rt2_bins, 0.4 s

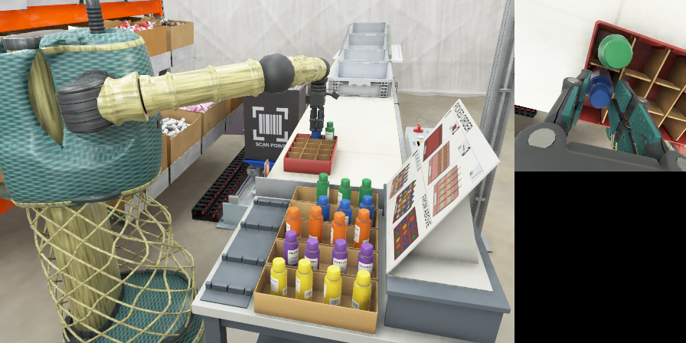R 765 346 109, 0 0 -100, -27 -96 0, 36. Base. Camera 522 -1269 631, -1 91 -41, 100 0 -2

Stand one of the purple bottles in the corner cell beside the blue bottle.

0 128 127 135 128 128 128 174 128 128 128
